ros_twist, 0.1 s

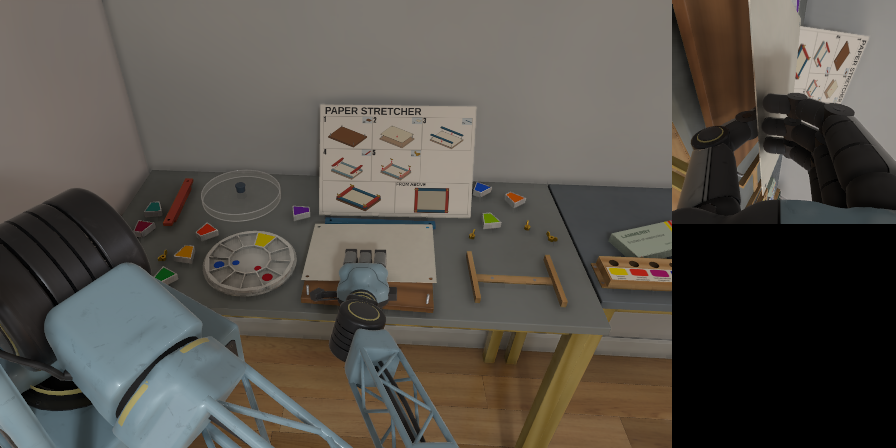R 629 -34 106, 85 42 -33, 26 21 94, 0, tips 0 -34 177, 30 -15 154, 0 -17 154, -30 -16 154. Base. Camera -86 -427 864, 65 43 -62, 55 -83 0

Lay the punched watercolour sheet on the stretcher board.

twist: {linear: {x: 0.000, y: -0.002, z: -0.022}, angular: {x: 0.04, y: 0.17, z: 0.00}}
gripper: {position: 0.000}
thumb: {thumb_x: 0.000, thumb_y: 0.000, thumb_z: 0.000}
index: {index_x: 0.000, index_y: 0.000, index_z: 0.000}
middle: {middle_x: 0.000, middle_y: 0.000, middle_z: 0.000}
ring: {ring_x: 0.000, ring_y: 0.000, ring_z: 0.000}
cmd_vel: {linear: {x: 0.000, y: 0.000}, angular: {z: 0.00}}
